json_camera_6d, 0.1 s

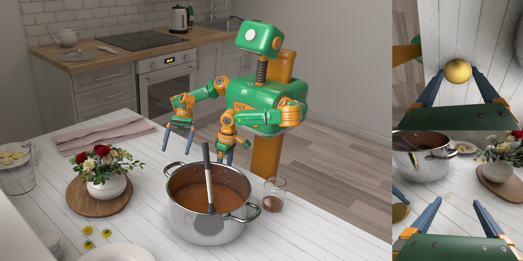R -79 73 1255, -19 87 -45, -98 -13 17, 80. L 107 156 1264, -4 88 47, -55 38 -75, 69. Camera 742, 3 -88 -47
{"right": {"position": [-0.079, 0.073, 1.255], "rotation": [-0.091, -0.472, -0.877, -0.977, -0.126, 0.170], "gripper": 0.080}, "left": {"position": [0.107, 0.156, 1.264], "rotation": [0.836, 0.290, -0.466, -0.547, 0.376, -0.748], "gripper": 0.069}}

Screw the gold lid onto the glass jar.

{"right": {"position": [-0.079, 0.074, 1.256], "rotation": [-0.092, -0.472, -0.877, -0.977, -0.126, 0.170], "gripper": 0.080}, "left": {"position": [0.106, 0.156, 1.264], "rotation": [0.836, 0.290, -0.465, -0.547, 0.375, -0.748], "gripper": 0.059}}
